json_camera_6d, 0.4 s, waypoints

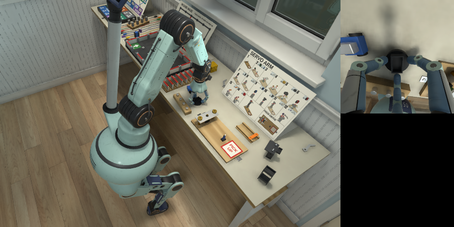R 155 -81 1354, -1 66 75, 22 73 -64, 49, tips 0 -32 147, 29 16 146, -28 16 146. Base. Camera 1734, 2 -66 -75
{"arm": {"position": [0.155, -0.081, 1.354], "rotation": [0.974, -0.160, 0.157, 0.224, 0.733, -0.642], "gripper": 0.049, "thumb": [0.000, -0.032, 0.147], "index": [0.029, 0.016, 0.146], "middle": [-0.028, 0.016, 0.146]}, "base": [0.000, 0.000, 0.000]}

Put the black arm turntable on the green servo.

{"arm": {"position": [0.155, -0.081, 1.354], "rotation": [0.975, -0.160, 0.151, 0.220, 0.735, -0.642], "gripper": 0.028, "thumb": [0.000, -0.028, 0.146], "index": [0.026, 0.015, 0.147], "middle": [-0.023, 0.013, 0.146]}, "base": [0.000, 0.000, 0.000]}
